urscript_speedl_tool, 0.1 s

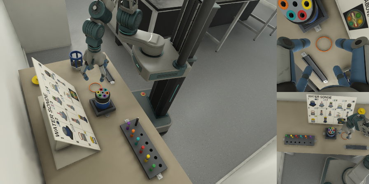R -122 683 677, 0 100 0, -71 0 70, 89, tips 0 -54 158, 54 0 157, 0 54 157, -53 0 157. Camera 819, 13 76 64, 99 -16 0

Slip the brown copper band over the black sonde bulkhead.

speedl(in_tool([-0.011, 0.024, 0.151, -0.02, -0.01, -0.38]), a=5)
rq_move(114)
set_thumb([0.000, 0.000, 0.000])
set_index([0.000, 0.000, 0.000])
set_middle([0.000, 0.000, 0.000])
set_ring([0.000, 0.000, 0.000])
